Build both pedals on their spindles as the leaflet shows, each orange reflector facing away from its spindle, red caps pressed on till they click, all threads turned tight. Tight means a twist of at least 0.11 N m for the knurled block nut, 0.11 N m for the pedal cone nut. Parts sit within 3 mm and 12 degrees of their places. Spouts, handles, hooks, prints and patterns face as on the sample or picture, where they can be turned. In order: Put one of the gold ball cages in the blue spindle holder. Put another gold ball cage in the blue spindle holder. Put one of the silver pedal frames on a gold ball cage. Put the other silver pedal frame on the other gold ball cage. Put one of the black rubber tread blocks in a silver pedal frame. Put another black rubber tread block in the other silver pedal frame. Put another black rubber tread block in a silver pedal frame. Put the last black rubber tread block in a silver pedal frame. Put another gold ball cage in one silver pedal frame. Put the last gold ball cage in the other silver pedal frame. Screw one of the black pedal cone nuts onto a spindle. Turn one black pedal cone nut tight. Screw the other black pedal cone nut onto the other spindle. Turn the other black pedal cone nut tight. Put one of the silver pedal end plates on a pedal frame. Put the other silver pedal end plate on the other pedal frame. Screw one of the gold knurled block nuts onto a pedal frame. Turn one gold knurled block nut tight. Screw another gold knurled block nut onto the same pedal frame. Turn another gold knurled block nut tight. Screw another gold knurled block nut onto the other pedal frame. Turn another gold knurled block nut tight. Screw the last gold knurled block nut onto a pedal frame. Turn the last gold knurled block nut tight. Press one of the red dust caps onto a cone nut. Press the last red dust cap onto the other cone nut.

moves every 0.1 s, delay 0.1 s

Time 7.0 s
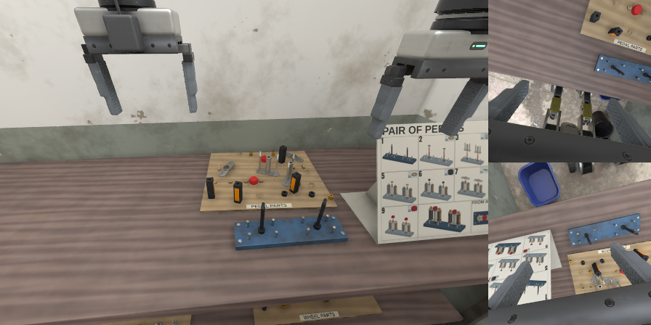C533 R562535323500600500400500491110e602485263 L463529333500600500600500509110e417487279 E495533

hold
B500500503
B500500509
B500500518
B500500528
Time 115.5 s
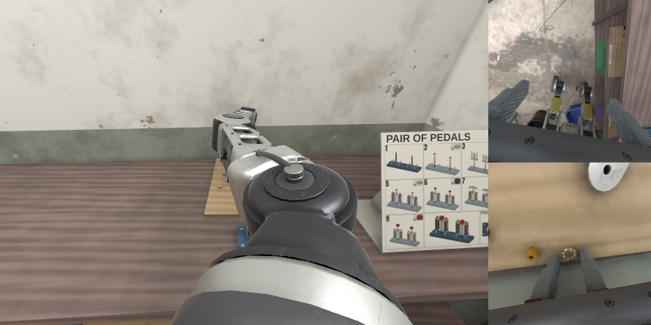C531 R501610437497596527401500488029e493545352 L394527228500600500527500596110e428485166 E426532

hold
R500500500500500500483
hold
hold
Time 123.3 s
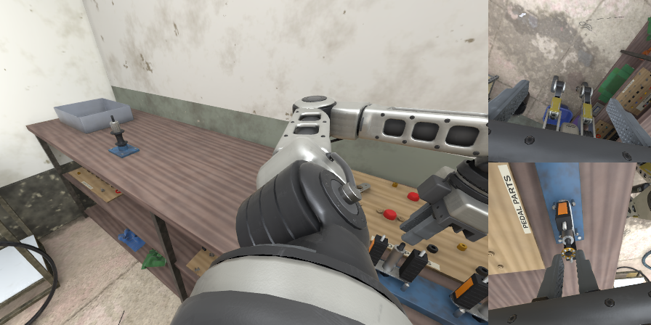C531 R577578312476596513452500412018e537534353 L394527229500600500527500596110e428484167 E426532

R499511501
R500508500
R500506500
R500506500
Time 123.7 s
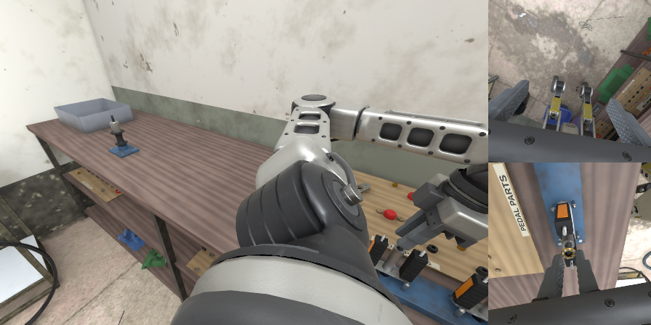C531 R577582312476596514452500412018e536533353 L394527229500600500527500596110e428484167 E426532

hold
hold
hold
R500503500
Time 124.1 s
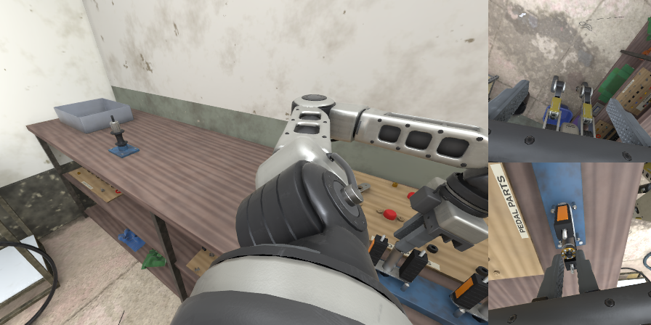C531 R577583312476596514452500412018e536533353 L393527229500600500527500596110e428484167 E426532

R500507500
hold
hold
hold
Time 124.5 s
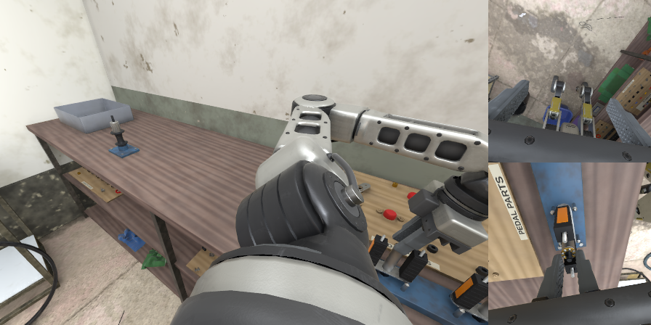C531 R577585312476596514452500412018e536533353 L394527229500600500527500596110e428484167 E426532

R500501500500500500511
hold
hold
hold
hold
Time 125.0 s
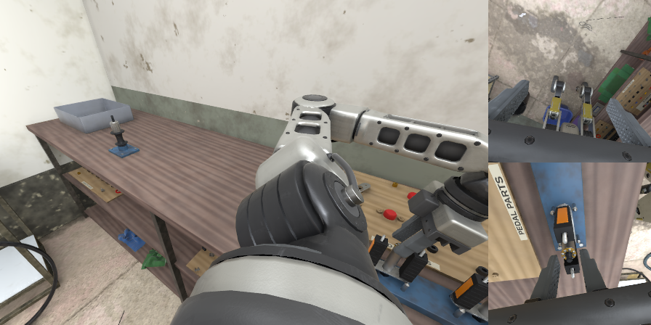C531 R577585312476596514452500412029e536533353 L393527229500600500527500596110e428484167 E426532

hold
R502485501500498500500
R505472502500496499500
R513478504499491497500
R521492506498486496500
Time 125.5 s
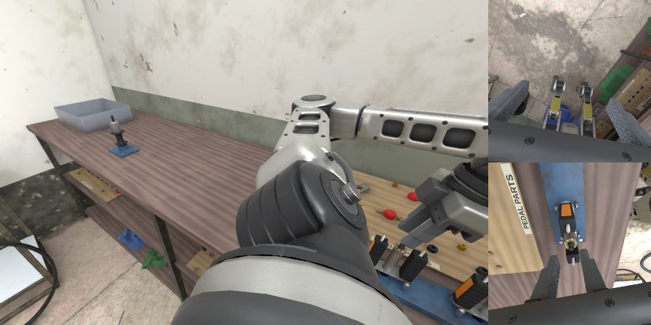C531 R579577313477597511459501409029e537533353 L393527229500600500527500596110e428484167 E426532

R525503508498484496500
R525509509499484496500
R525513509499484495500
R525514509500483494500
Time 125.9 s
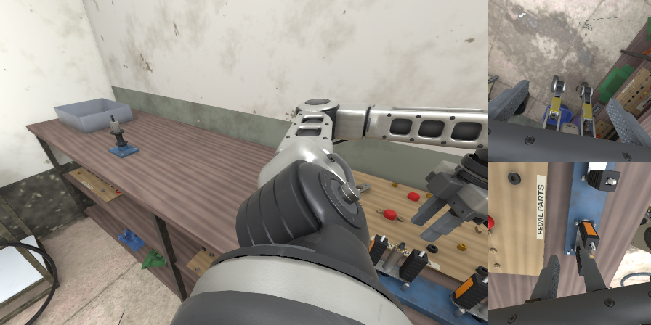C531 R590580317482598503482500402029e539536352 L393527229500600500527500596110e428484167 E426532

R525514509500483495500
R525515508500484495500
R525515509500484495500
R525515509500484495500
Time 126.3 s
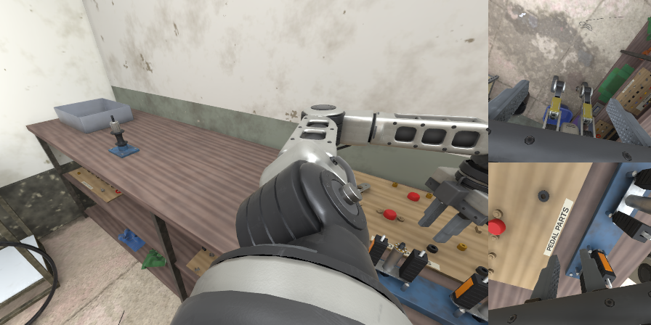C531 R602587321489599499508500400029e542539350 L393527229500600500527500596110e428484167 E426532

R525516509501484494500
R526517510502483494500
R525519510502483495500
R524521509501485495500
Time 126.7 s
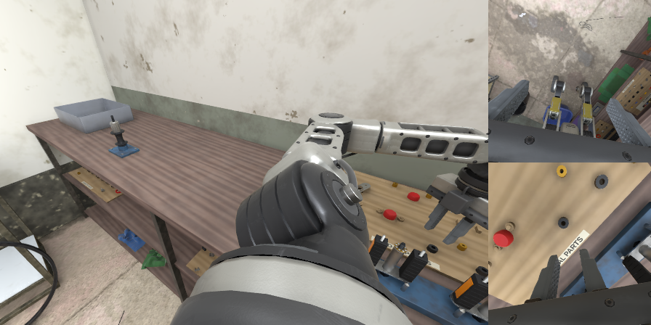C531 R612593325496600499531501405029e545542349 L393527229500600500527500596110e428484167 E426532

R518521507501489496500
R511519505501493498500
R505511502501497499500
hold
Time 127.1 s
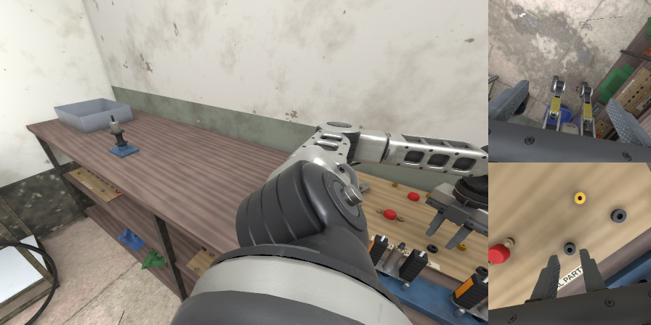C531 R618602327500600500545500410029e549546346 L393527229500600500527500596110e428484167 E426532

hold
hold
R499510500
R498520500
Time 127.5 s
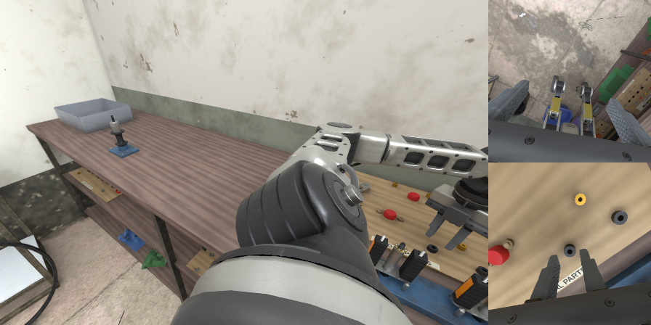C531 R618604327500600501544500410029e549546346 L393527229500600500527500596110e428484167 E426532

R499520500
R500514500
R500507499
hold
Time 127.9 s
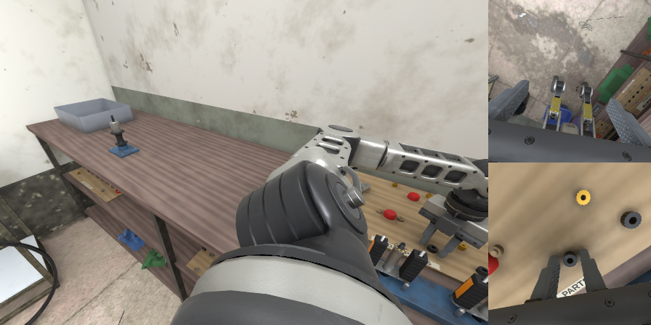C531 R618610327500600500544500410029e549547346 L393527229500600500527500596110e428484167 E426532

hold
R500500500500499500482
hold
R500499500500500500500
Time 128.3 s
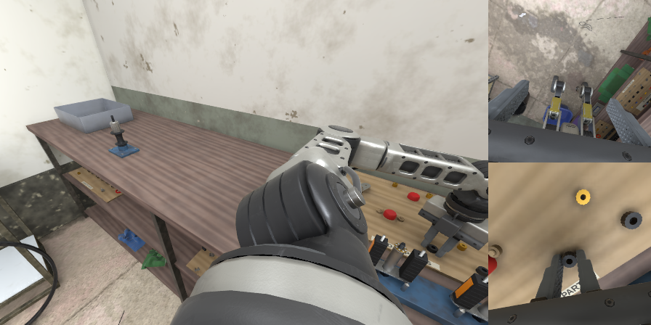C531 R618610327500600500545500411018e549548346 L394527229500600500527500596110e428484167 E426532

hold
hold
R500500501
R500500501500500500490
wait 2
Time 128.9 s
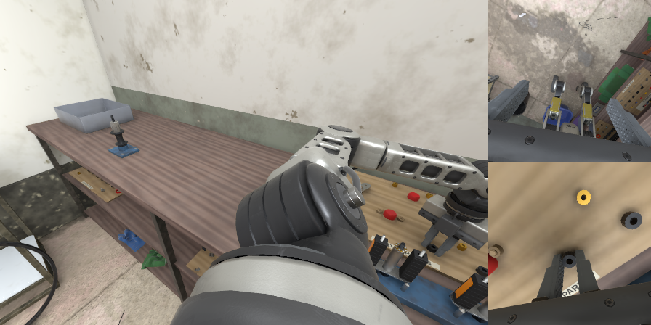C531 R618610327500600500545500411018e549548346 L393527229500600500527500596110e428484167 E426532

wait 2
R499485497500497500500
R498470493500493500500
R497465486500485500500
R495468479500476500500
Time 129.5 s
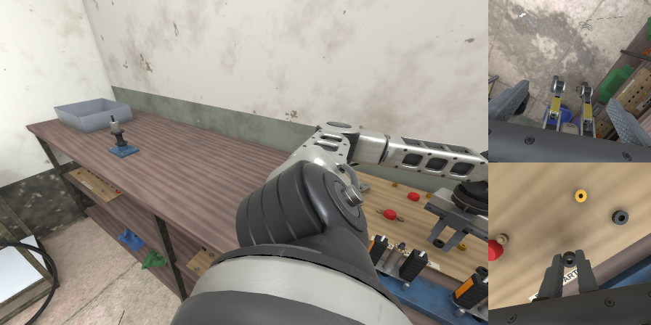C531 R617600324500600501556500417018e549545346 L393527229500600500527500596110e428484167 E426532

R494471475500472500500e505501497
R494475474500471500500
R494479475500471501500
R494479475499471500500
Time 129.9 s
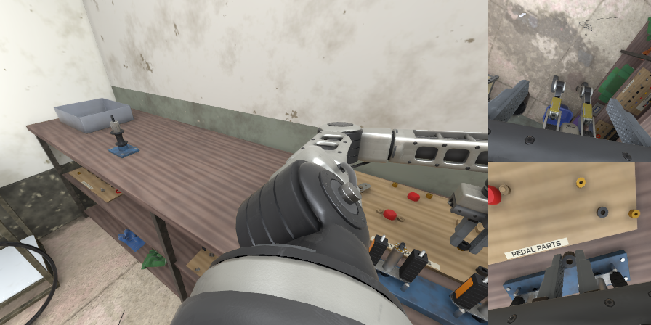C531 R615588313500600501586500448018e551545345 L394527229500600500527500596110e428484167 E426532

R494479475499471500500
R494480475500471500500
R494480475500471500500e512498492
R493481475500471500500e510492494
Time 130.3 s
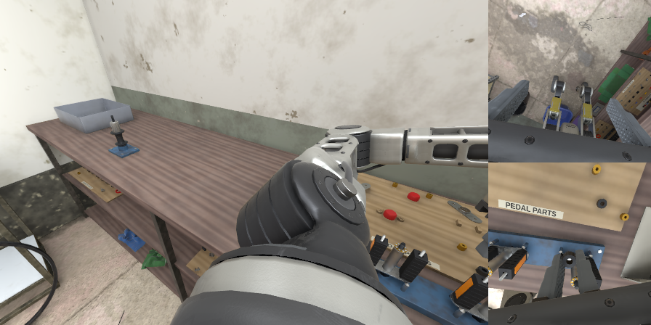C531 R612579302500600501599500490018e556545342 L394527229500600500527500596110e428484167 E426532

R494483475500471500500e510491494
R494487477499473500500e510488494
R496496482499479500500e507490496
R497502488500486500500
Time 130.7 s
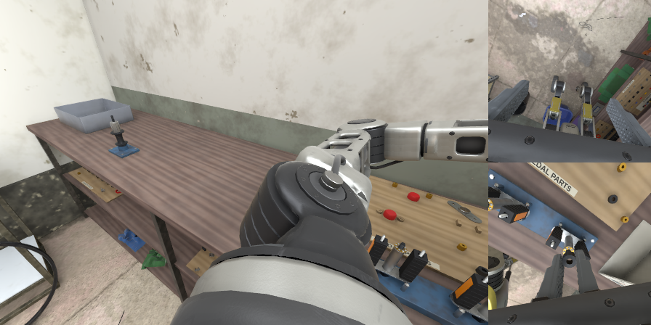C531 R609574293501600501597499525018e559542340 L393527229500600500527500596110e428484167 E426532

R498503495500493500500
R500502499
hold
hold
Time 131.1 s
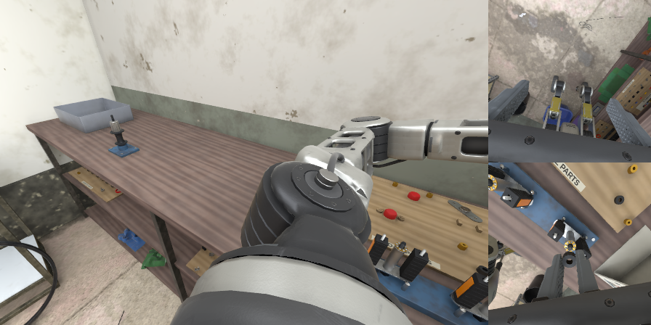C531 R608576288501600501594499534018e559542336 L393528227500600500527500596110e427486165 E426532

R500509500
R501517501499500501500
R501517501
R500513500
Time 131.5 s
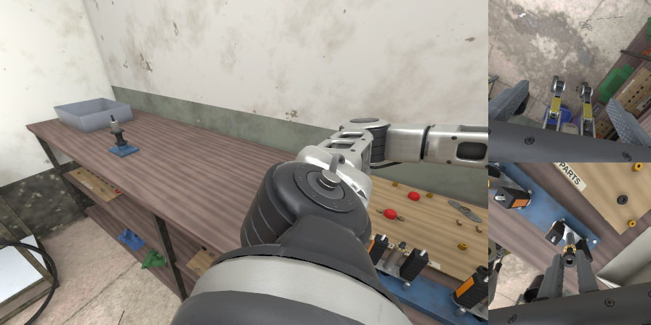C531 R609582288500600500594501534018e559543337 L393528227500600500527500596110e427486165 E426532

R500510500
R500507500
R500504500
hold
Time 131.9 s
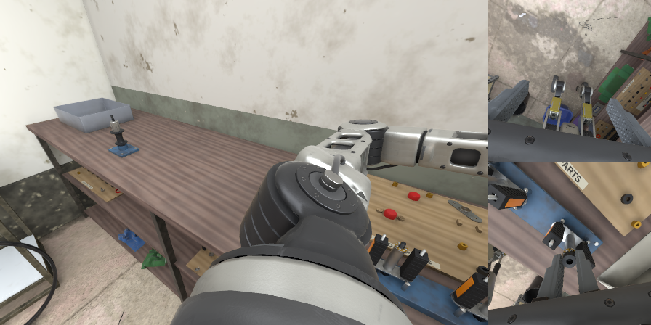C531 R609583291500600500594501534018e559542340 L394526229500600500527500596110e428484167 E426532

R500500501
hold
R500500501500503500500
R500500501500521500500
R500500501501541500500
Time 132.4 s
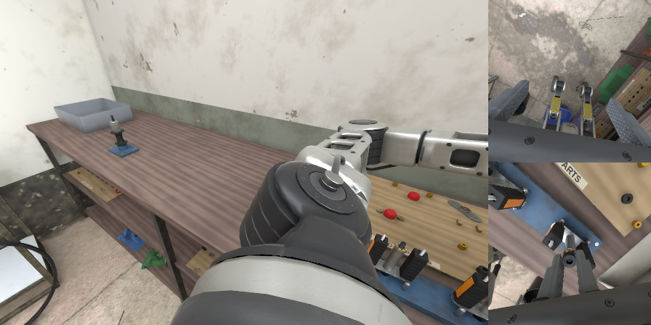C531 R609583291500600500596500528018e559542340 L393526229500600500527500596110e428484167 E426532

R500500501501550500500
R500500501500551500500
R501500501500551500500
R501500501500551500500
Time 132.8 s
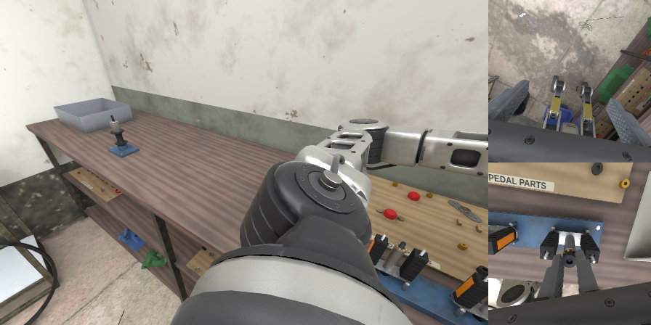C531 R609583291500600500594500465018e559542340 L393526229500600500527500596110e428484167 E426532

R501500501500551500500
R501500501500551500500
R501500501500551500500
R501500501500551500500
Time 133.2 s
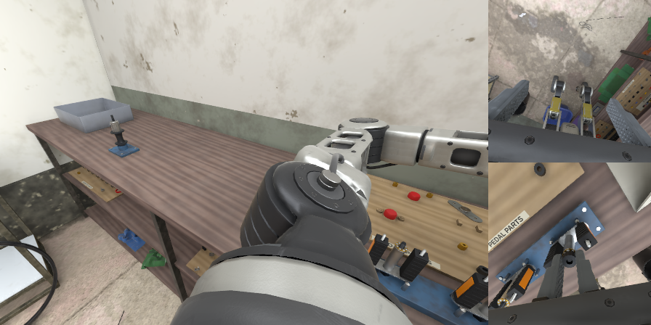C531 R609583291500600500542500409018e559541340 L394526229500600500527500596110e428484167 E426532

R501500501500551500500
R501500501500551500500
R501500501500551500500e500504499
R501500500500551500500
